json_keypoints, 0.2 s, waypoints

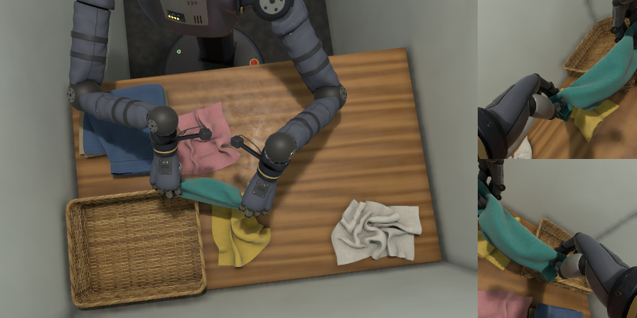R 584 46 196, 24 2 -97, 97 11 24, 2, tips 19 44 122, 23 62 126, 5 60 126, -13 53 122, -27 54 109. L 598 249 196, 23 -6 -97, -94 23 -24, 4, tips 23 -44 122, 20 -65 127, 4 -60 126, -12 -54 122, -28 -54 109. Base. Camera 578 218 1169, -9 -1 -100, -16 99 0
{"right": {"points": [555.4, 42.8, 312.1, 573.1, 44.4, 192.9, 594.6, 46.8, 198.2], "thumb": [19.2, 44.0, 121.9], "index": [23.1, 62.5, 126.5], "middle": [4.7, 60.1, 126.0], "ring": [-12.6, 52.8, 121.6], "little": [-27.3, 54.4, 109.1]}, "left": {"points": [570.5, 256.4, 312.2, 587.0, 252.2, 192.9, 609.6, 246.7, 198.6], "thumb": [22.5, -43.6, 121.9], "index": [20.4, -65.5, 127.1], "middle": [3.6, -59.8, 125.9], "ring": [-12.5, -53.6, 122.3], "little": [-27.8, -54.2, 108.8]}, "base": [0.0, 0.0, 0.000]}

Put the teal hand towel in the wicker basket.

{"right": {"points": [552.9, 40.2, 313.4, 572.1, 42.2, 194.5, 591.4, 44.3, 199.3], "thumb": [21.2, 78.4, 99.8], "index": [19.8, 34.4, 113.9], "middle": [5.0, 45.9, 118.8], "ring": [-12.6, 52.1, 121.3], "little": [-27.2, 54.3, 109.1]}, "left": {"points": [568.8, 253.9, 313.9, 587.3, 249.2, 195.0, 606.2, 244.6, 199.8], "thumb": [21.7, -79.0, 99.6], "index": [19.5, -33.6, 113.6], "middle": [4.6, -45.4, 118.7], "ring": [-12.3, -53.2, 121.8], "little": [-27.7, -53.9, 108.8]}, "base": [-0.3, 0.0, -0.002]}
